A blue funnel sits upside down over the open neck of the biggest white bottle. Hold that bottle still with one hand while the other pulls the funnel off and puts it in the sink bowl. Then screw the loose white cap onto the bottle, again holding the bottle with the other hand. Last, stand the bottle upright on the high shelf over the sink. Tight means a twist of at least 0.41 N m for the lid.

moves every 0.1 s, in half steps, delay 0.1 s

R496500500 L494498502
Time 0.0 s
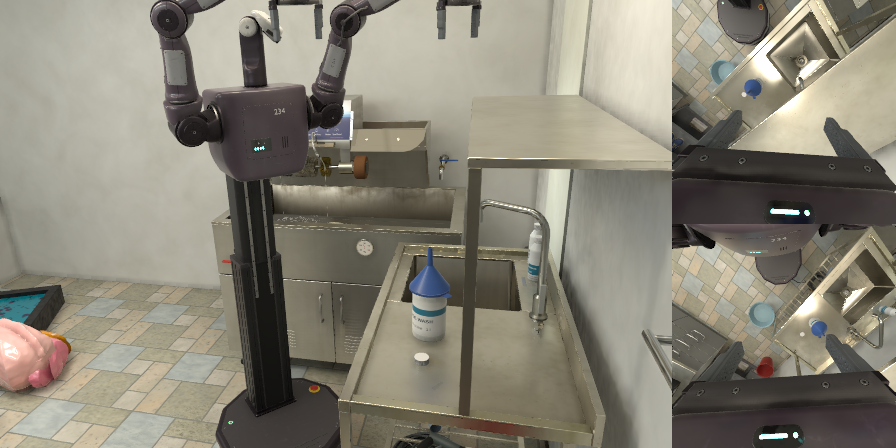C520 R478500605500600500586500551110e398482605 L588504632500600500586500551110e511486657

R506508500506506498500 L496510526506488500500
R526524500514514495500 L499526566514472497500
R542536497520520493500 L499538596520458497500
R550542496524522492500 L498546614524450498500
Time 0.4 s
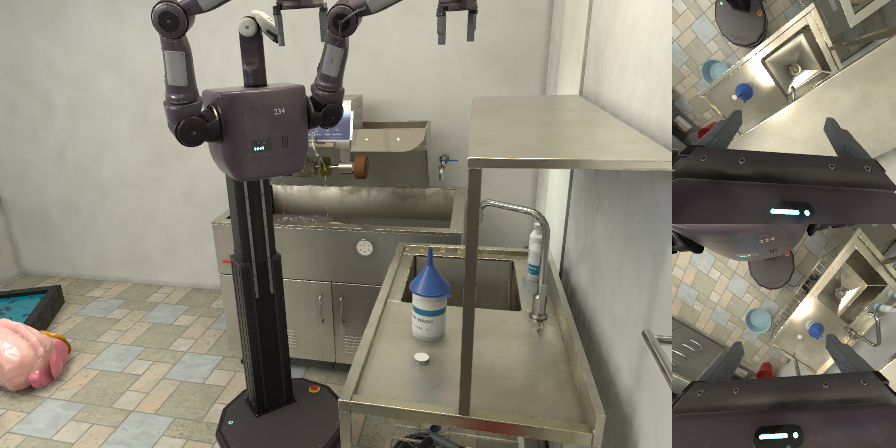C520 R482503605503600507590494544110e399482604 L588508642500600507578495562110e508486656

R554544496525524490500 L496550621526446502500
R556546496523524486500 L494548621526444504500e512516471
R556546494523522484500 L486540615528444504500e518520467
R556544494523522484500 L474532610530444506500e523526458
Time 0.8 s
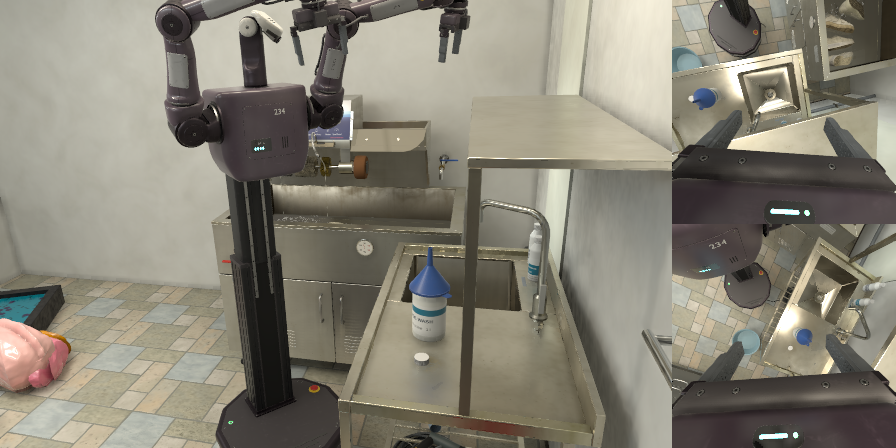C520 R496514604514596524595480525110e403484600 L588519668492597524547482587110e507487651

R554544494523522484500 L461520595530446506500e525534450
R552546492521522482500 L448510582532448504500
R549546491519522483500 L433496567534450504500
R546546493519522483500 L420484554534452506500
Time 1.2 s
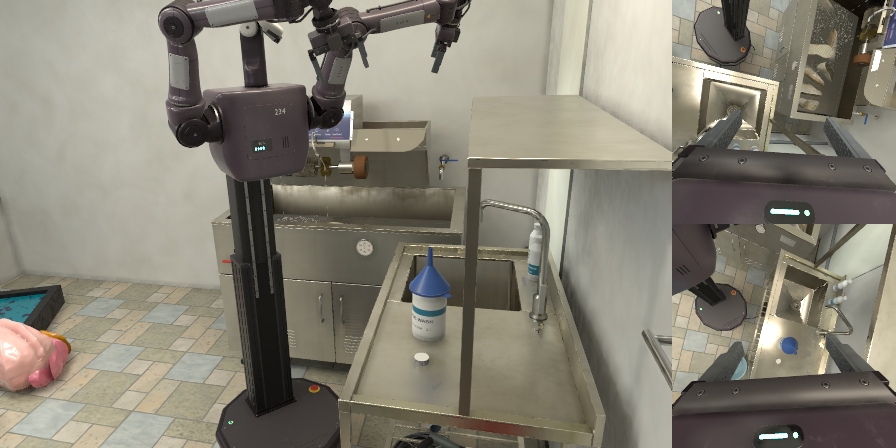C520 R509524602530588536594466504110e405485597 L579523688475589539510462592110e510493642

R542546493519522485500e505508482 L409470541537456507500
R537546491517520485500e500512472 L398460529539458507500
R533550492515520485500e498514466 L387452514541458507500
R530554492515522487500e497518460 L378446503541460507500
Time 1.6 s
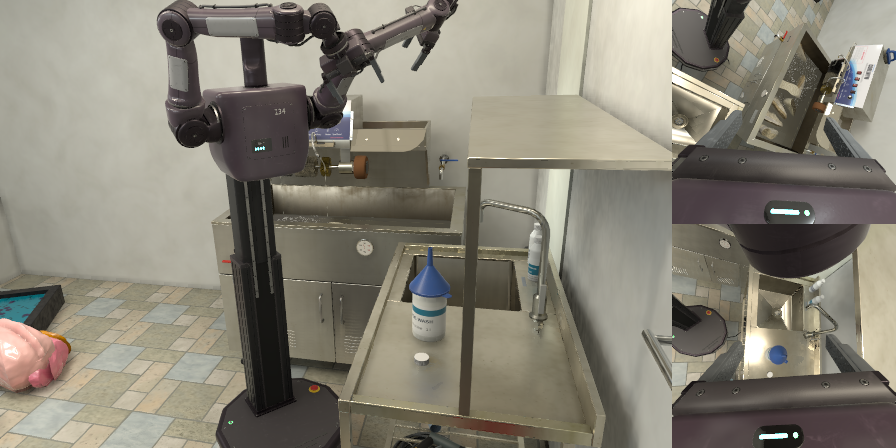C520 R519535600546578542589457484110e405487594 L559517696456574550483438577110e513508626

R525556490517522487500e497524454 L375446493538458505500
R521558490517524489500e496530448 L372450483536454501500
R518560493515524489500e494536444 L374454471536454497500
R512562493515524489500e494538444 L377458463536454495500
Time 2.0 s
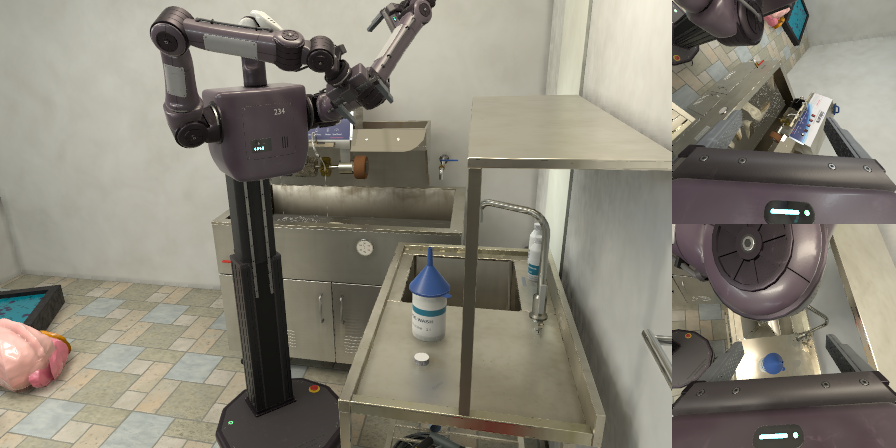C520 R525548597560568542580453463110e404491584 L532505693438559552463420548110e523533616

R505564492517524491500e497536452 L378462452536454493500
R499566490519526491500e497532460 L380468442538454493500
R495566490519526491500e499532464 L387480432538456495500
R495564490517524491500e501538462 L398492425538456495500
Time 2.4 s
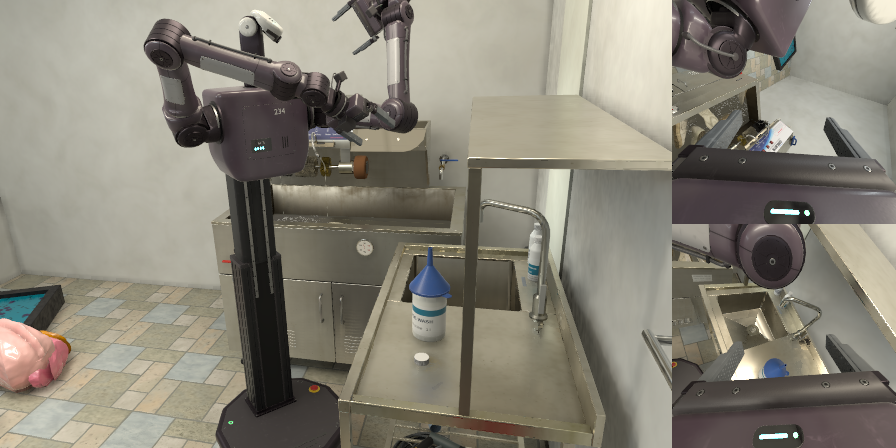C520 R527563595572558538567454442110e402499574 L506498682425550544449415509110e544554628

R495562490517522491500e501548458 L410504418534456496460
R497558490517522491500e501556454 L422518411530458496460
R497556490515522491500e501562454 L433532408528458494460
R495552490514520493500e505556462 L447542409525460490500
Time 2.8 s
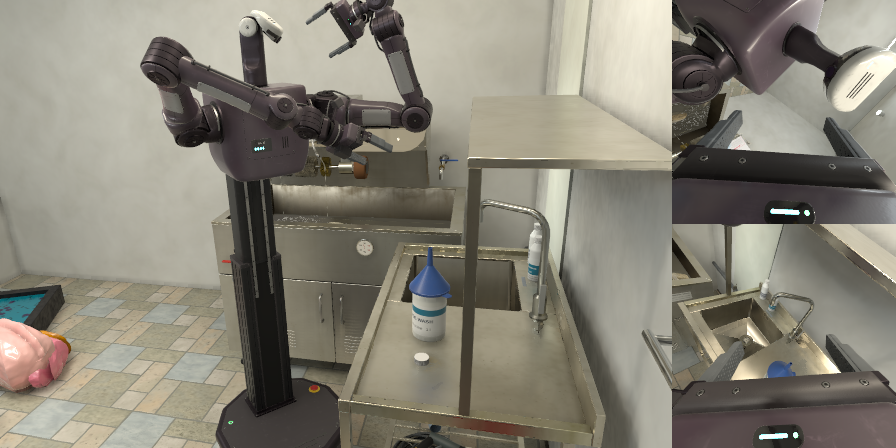C520 R527577592582548531552459425110e401509565 L487501664416544531447420472102e562558661

R495546490512518493500e510546471 L458550411523462488460e500438642
R498540494512514493500e513538479 L470552416521466488465e488446607
R500536494510512495500e511538483 L481552425517470489500e487450571
R500532494508512495500e507542481 L487552429515472487500e485448541
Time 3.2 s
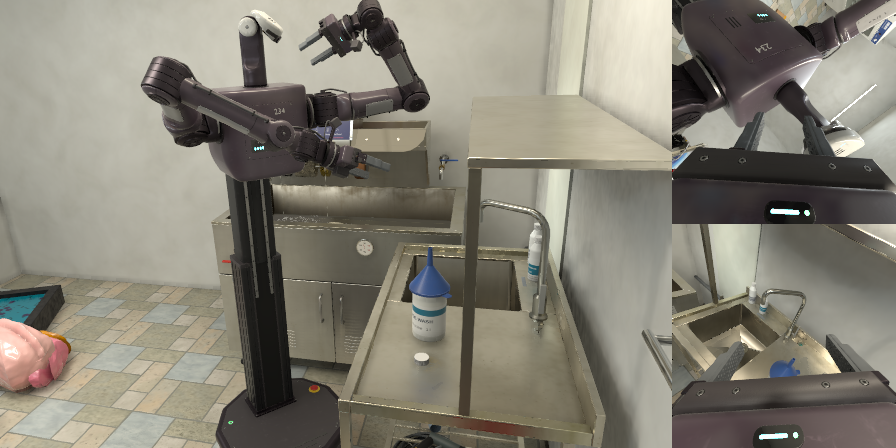C520 R527588591588541525540464416110e403519558 L479512645414548518451432446046e564547690

R500532494510512495500e502550478 L493556428515472485500
R500534494510512495500e502556478 L497562426517470483500
R499536492510514495500e507548483 L502568422517468479500
R499542492512516493500e513548487 L518574415518464475500
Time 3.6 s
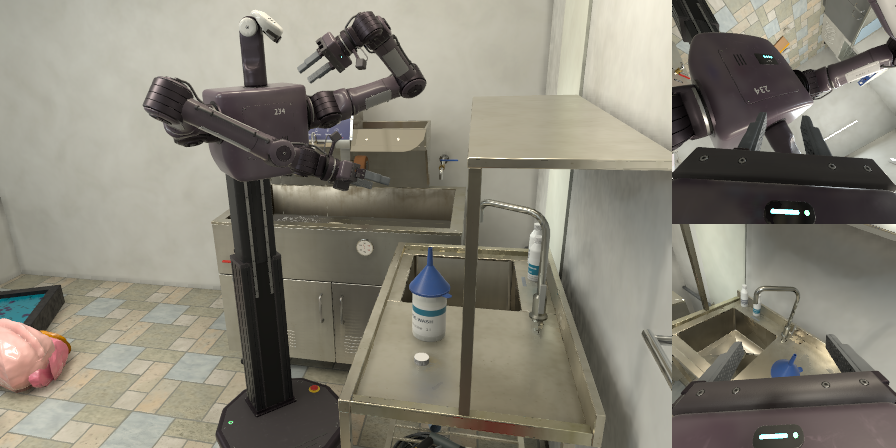C520 R528596589591537519531469410110e403529554 L478526628417556508457446428045e561535695

R502546494514516493500e515558487 L536580411518460471500
R504548494516516493500e511572487 L554580414516458467500
R505546492516516493500e505582490 L571576421516458465500
R503544492514516493500 L585570432514460465500
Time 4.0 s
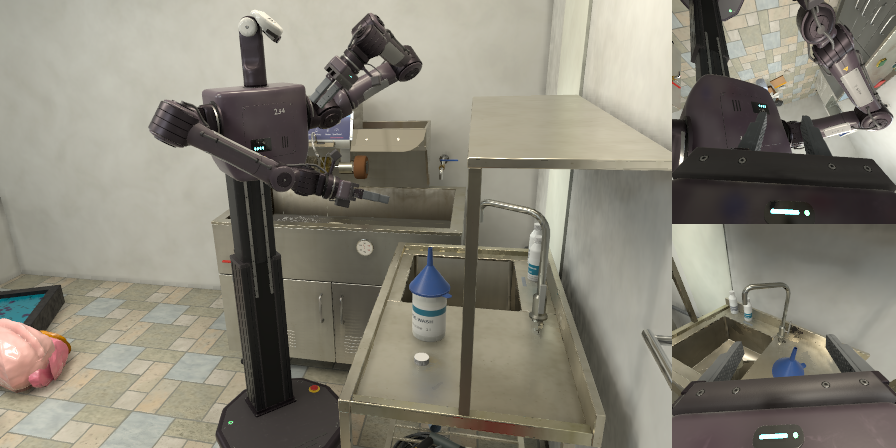C520 R529606587595530511518478404110e406542551 L488544609431572494471466411045e557521691

R503540492512516493500 L596562441512462465500
R504540496512514493500 L607556450509464463500
R504538496512514493500 L615552458507464461500e472458470
R504538494512514493500 L620548461509466461500e472460466
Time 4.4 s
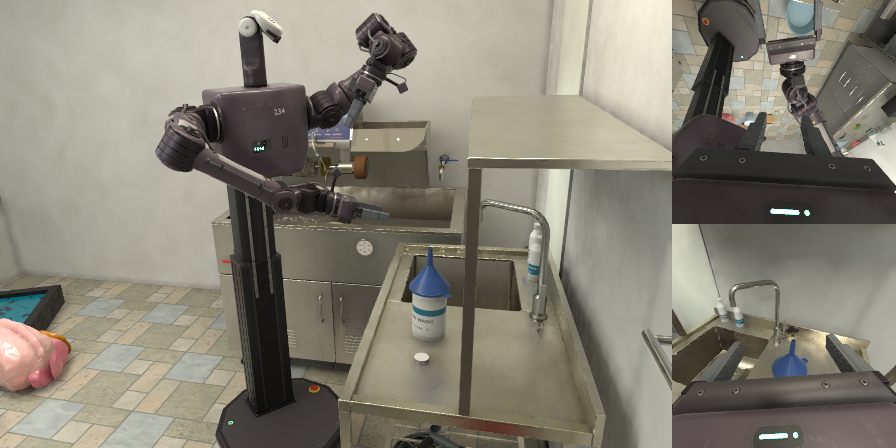C520 R531616585597525502506487401110e408556550 L511558597455588486490479403045e551511685

R504538494512514493500 L622544463511468461500e471464454
R502536494512514493500 L624544463511470463500e472470444
R501534492510512493500e503558512 L620542465514472465500
R502532494508512493500e497564514 L608538470514474467500
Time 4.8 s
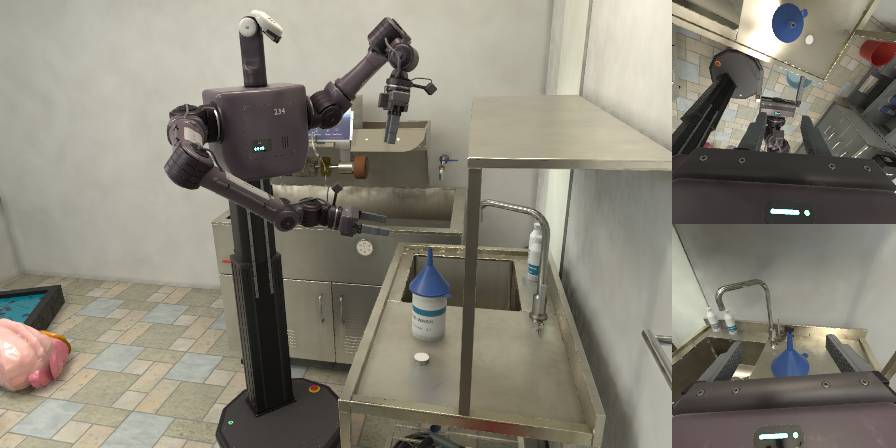C520 R532625584598521494495496400110e411567552 L538568589484598487509489401045e545504676

R500526494508510493500e499550514 L587530478510478471500
R498512498 L547514489505488484500
R498502502
R496498504500502500500
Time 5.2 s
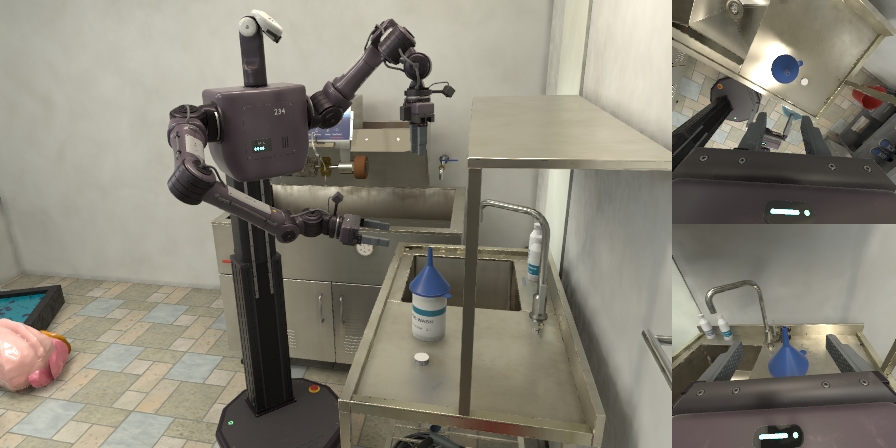C520 R533629582598518490489500401110e410577554 L553574585500600493520494402045e541502666

hold
hold
hold
R498498500
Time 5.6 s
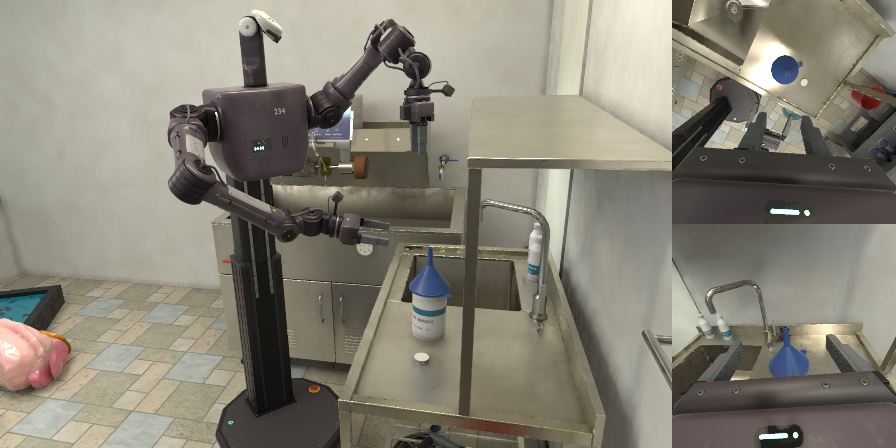C520 R533629583598518489488500401110e410577555 L553574585501600493520493402045e541502666

R496498500 L494498498
R496496500
hold
L494498502
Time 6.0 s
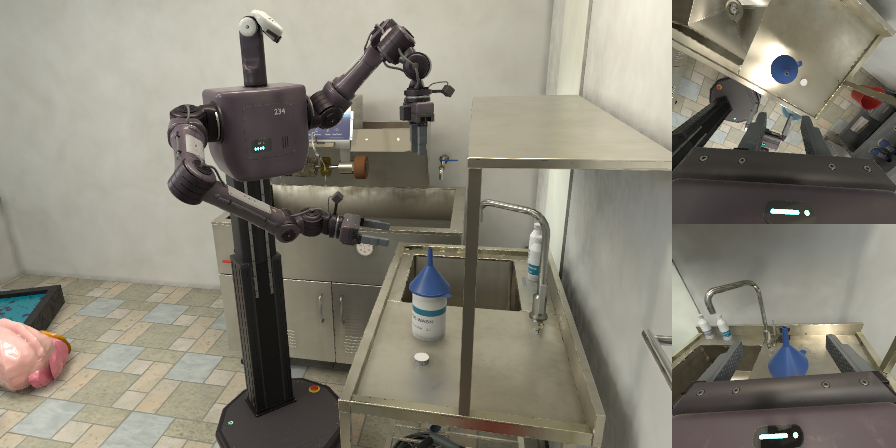C520 R533629582598518489489500401110e410577555 L553574585501600493520493402045e541502665

hold
hold
R496502500 L496502502
R496510500e500510500 L496510502e497514490
R496520502e500522500 L496520502e497526488
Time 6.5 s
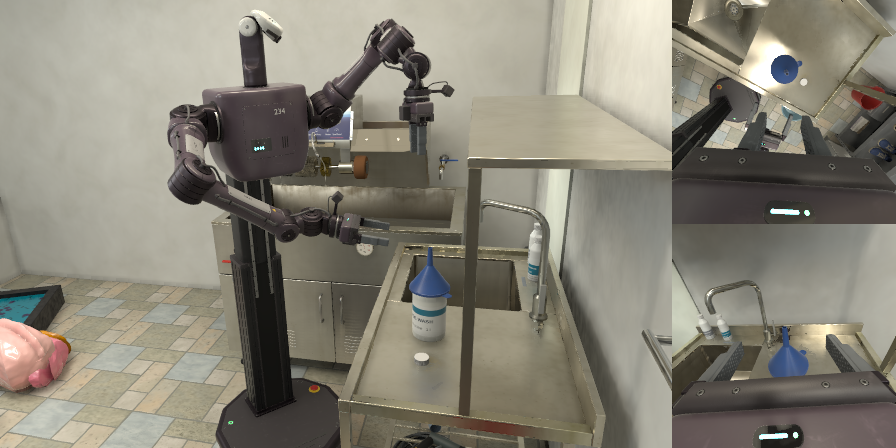C520 R533629582598518489488500401110e410577555 L553574585501600493520493402045e541502665

R496530502e500532500 L496528502e497534488
R498538500e500538500 L498538500e499540490
R498546500e502546502 L498548500e501546490
R496550502e502548502 L496552502e503548492
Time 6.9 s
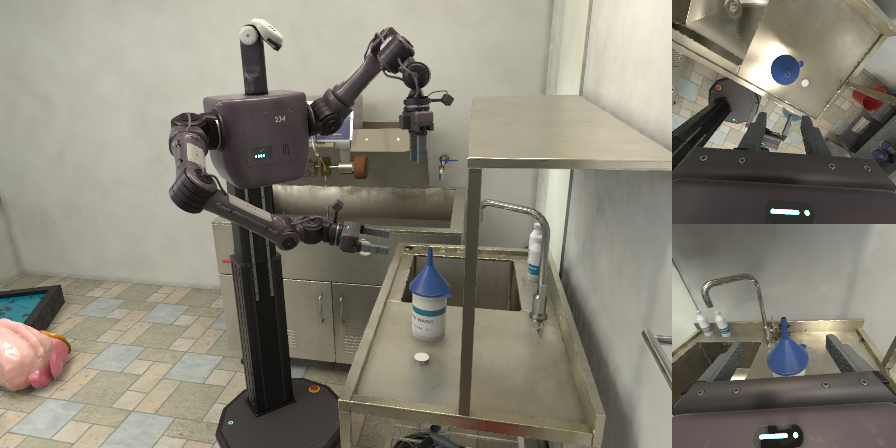C520 R533636582598518489489500401110e410584555 L553581585501600493520493402045e541509665

R496546502e500544502 L496544502e501544492
R496540502e500540500 L496538502e499540490
R496534500e500538500 L494534502e497538490
R496536500e500538500 L494536502e497540490
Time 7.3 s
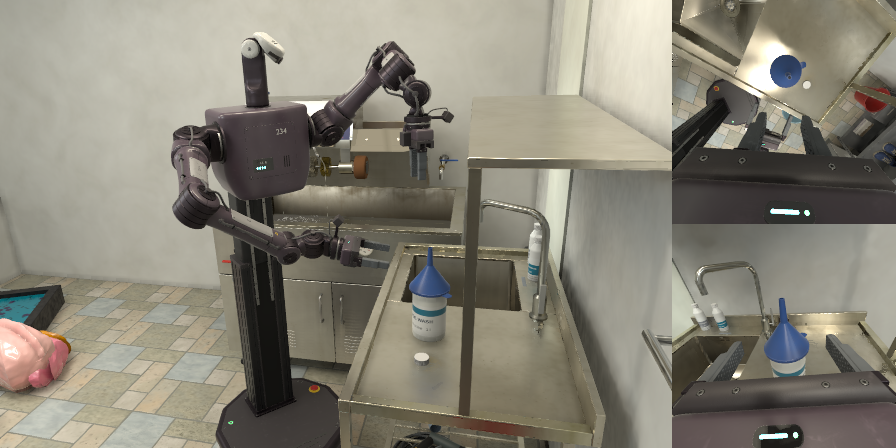C520 R533647582598518489489500401110e410594555 L553592585501600493520493402045e542518665

R498538500e500540500 L496538500e497542490
R498542502e500542500 L498540500e499544490
R498538502e500540500 L498538502e497542490
R498536500e500538500 L496538502e497540492
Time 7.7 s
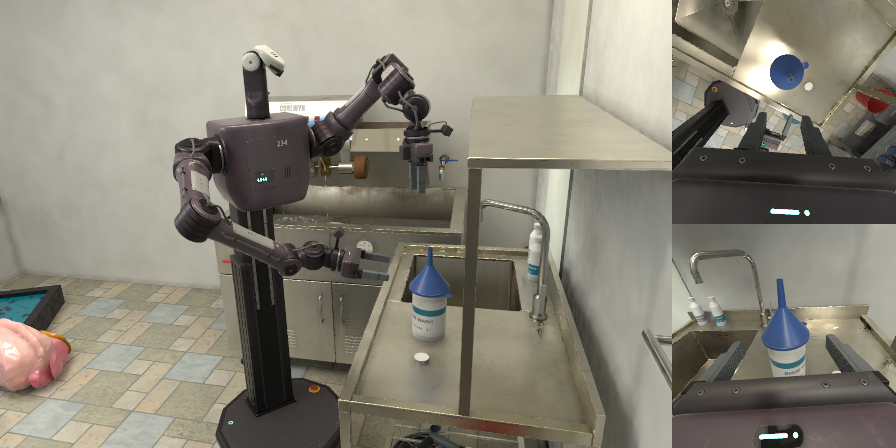C520 R533656582598518489489500401110e410603555 L553601585501600493520493402045e542528665

R496538500e500540500 L496538502e499540490
R496536500e500538500 L496536502e497540490
R496538500e500540500 L496538500e497542490
R498540502e500542500 L496540500e499544490
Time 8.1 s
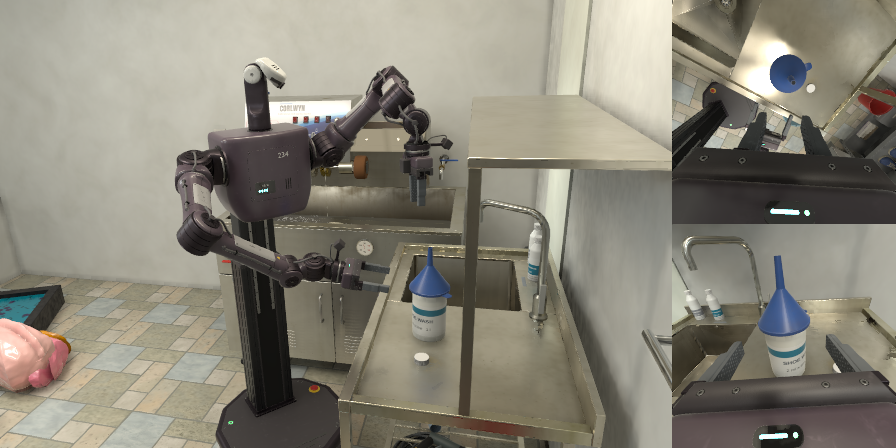C520 R533665582598518489489500401110e410612555 L553609585501600493520493402045e542536665

R498540502e500542500 L496540502e499542490
R498540500e500540500 L496538502e499542492
R496538500e500540500 L496538502e497542492
R496536502e500538498 L496536502e495542490
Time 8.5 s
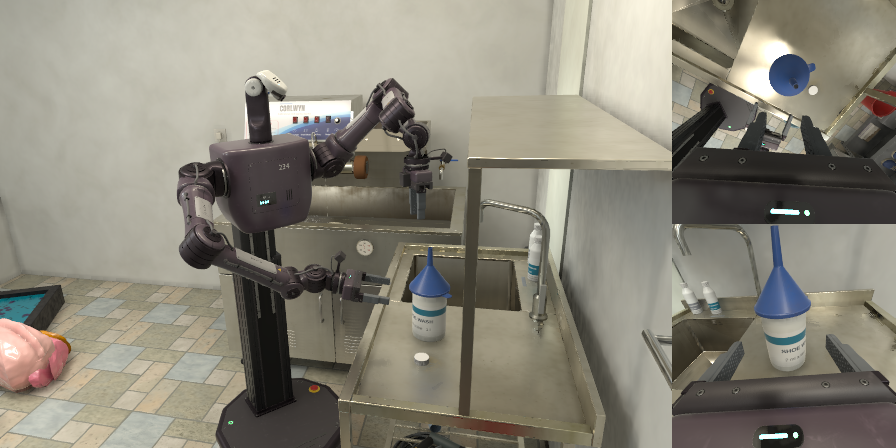C520 R533674582598518489489500401110e410622555 L553619585501600493520493402045e542546665

R496530500e498536496 L496530500e493540490
R498520500e498526498 L496520500e493528490
R498508502 L498508502e497514490
hold
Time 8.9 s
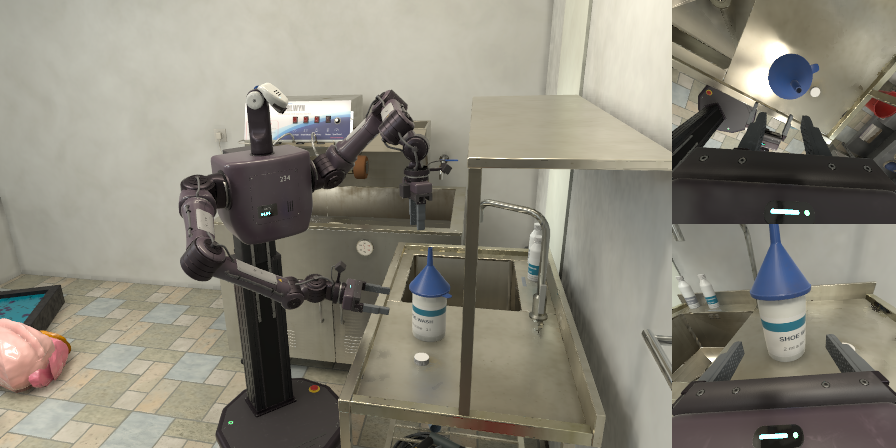C520 R533681582598518489489500401110e410629554 L553626585501600493520493402045e541554665

L496500502
hold
hold
R500502500 L500502498502500498500
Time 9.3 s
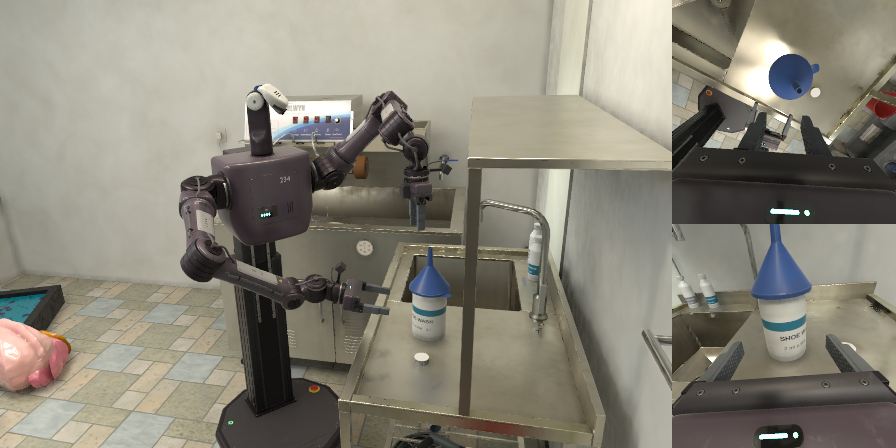C520 R533681583598518489489500401110e410629554 L553626585501600493520493402045e541554665

R518516497 L519514487506500496500
R540530495 L536530477510500493500
R566536491 L536548475510500493500
R582534490 L529562482508500493500
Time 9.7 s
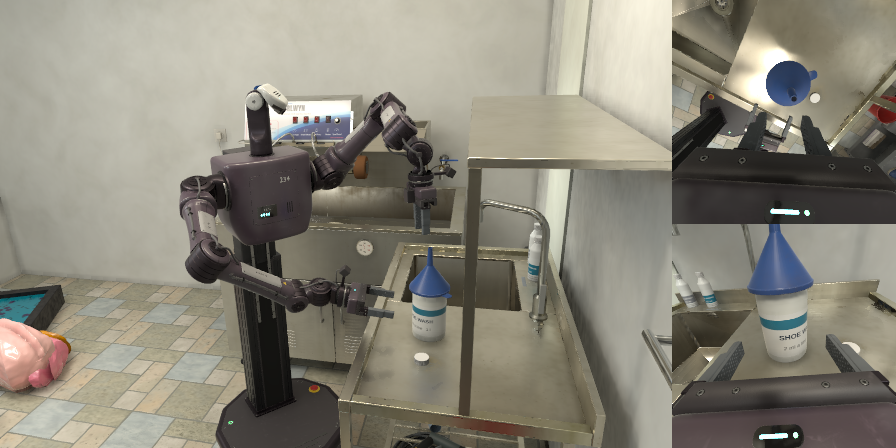C520 R537685582598518489489500401110e414632557 L557629582503600497520497402045e540555658

R584524492500500502500 L516562493
R576516495 L502554500502500498500
R560508498 L496542502
R544506497 L494532500
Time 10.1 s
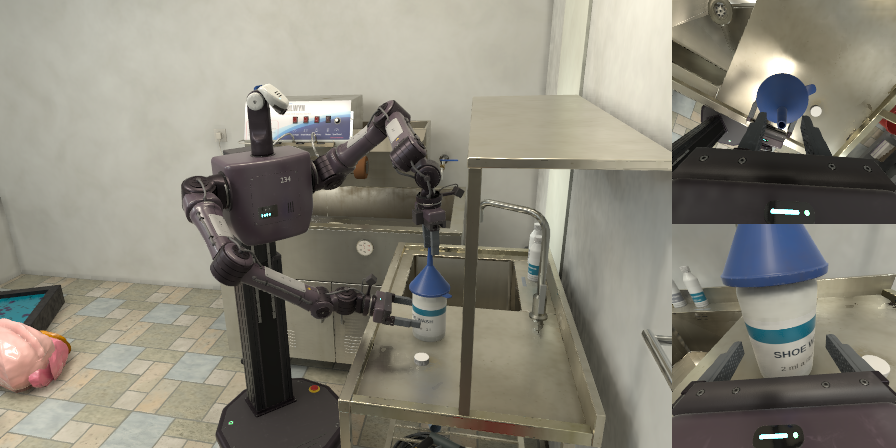C520 R556691580598518489489500401110e427638565 L562643579506600502519500402045e542560652

R532504496 L494524500
R522502496 L496518500
R510502497
R502500500 L496500502
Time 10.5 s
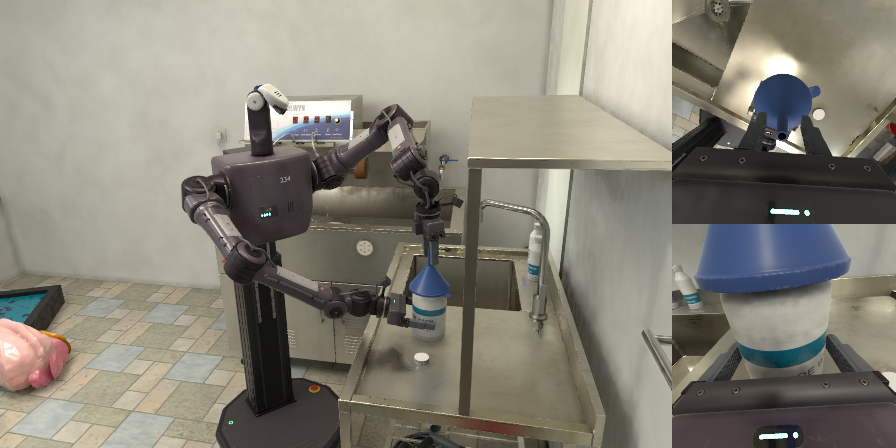C520 R565692579598518489489500401110e433640570 L562649579506600502519500402045e544563651

hold
R496496502500500500460 L496498502498500500460
R496498502500500500460 L498498502500500500460
R498500500500500498460 L498500502500500500460
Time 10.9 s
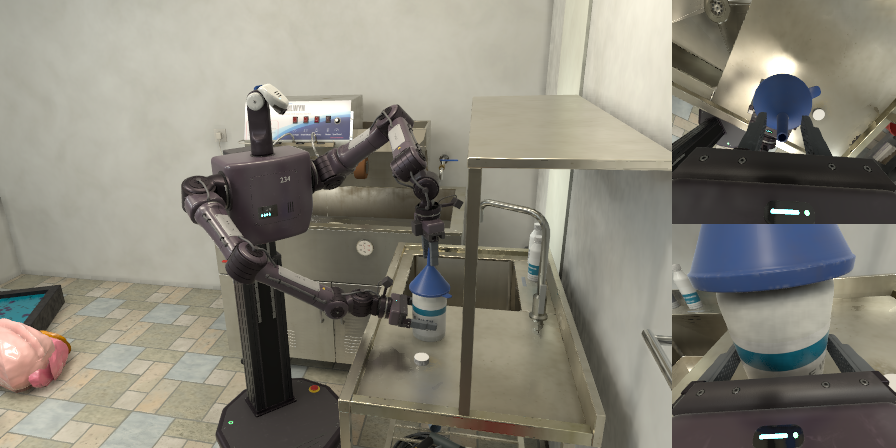C520 R565693579598519489489500401110e434640571 L561649579506600501519500402045e544563652

R498500500500500498460 L496500500
R496498500500500500460
R496500500500500500490 L496498500500500500467
R496500500498500500490
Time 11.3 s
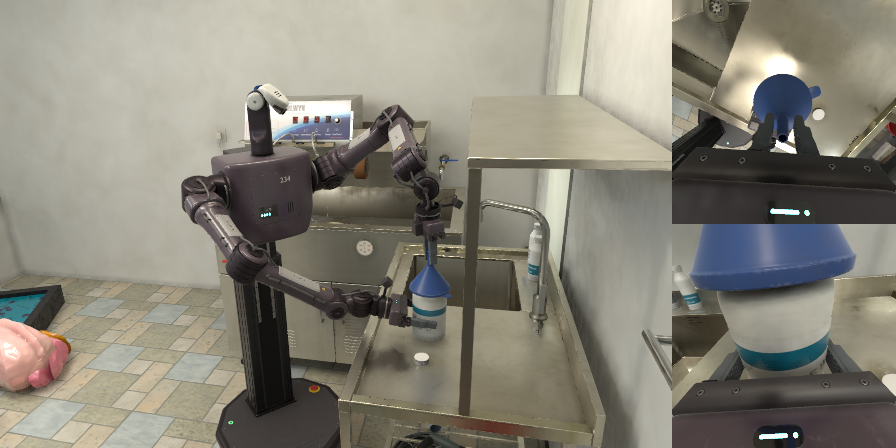C520 R565693579598518489489501401092e434640571 L562649579506600501520500402019e544563652

R496500500498500500490
R496500500500500500490
R496498500500500500490
hold
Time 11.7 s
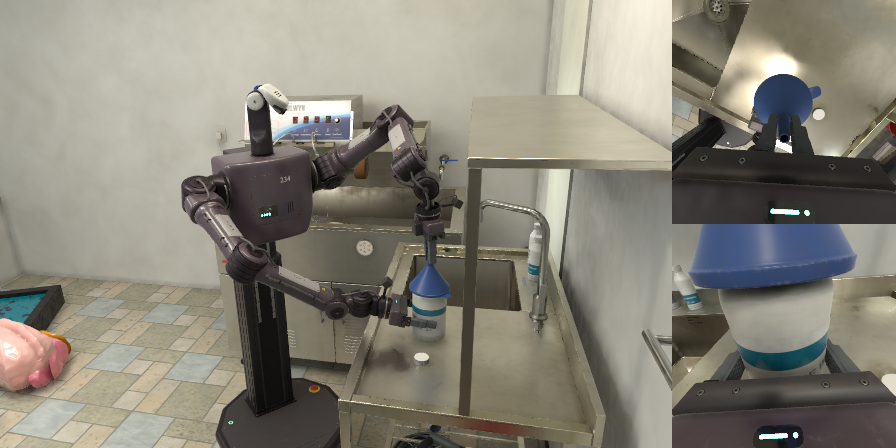C520 R565693579598518489489500401089e434641571 L561649579506600501519500402017e544563652

hold
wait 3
L498468502e486484495
L500434502500502498500
L505412510498506498500
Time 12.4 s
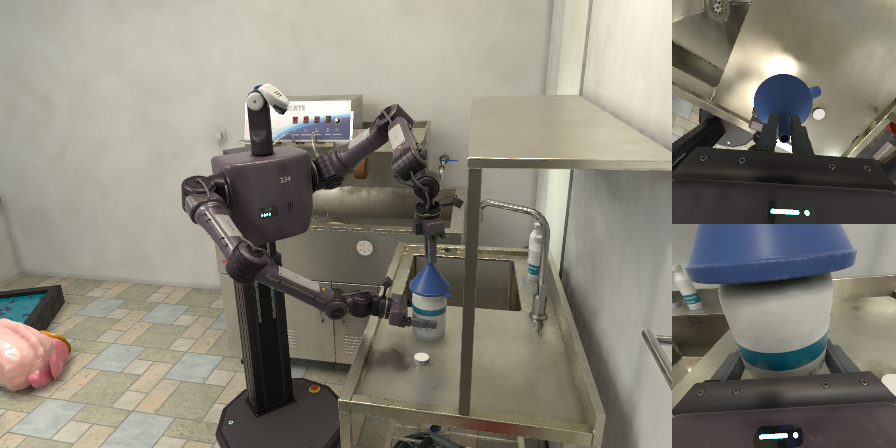C520 R565693579598518489489500401089e434640571 L562647579506600501519500402017e543562652

L516412521496510498500
L535432538492518495500
L552462550487528491500
L560492560487532491500
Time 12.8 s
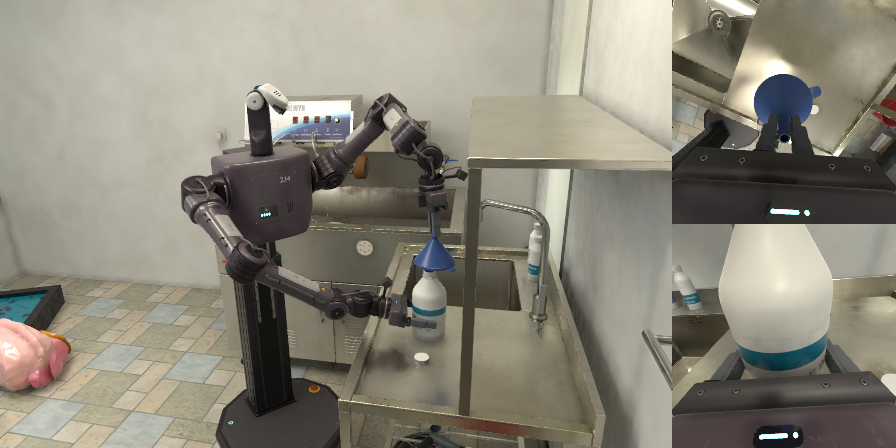C520 R565693579598518489489500401089e434640571 L566629583509600497511496401017e540555660

L563514564491532491500
L561536564495528490500
L555552562497524488500
L550564559501520488500
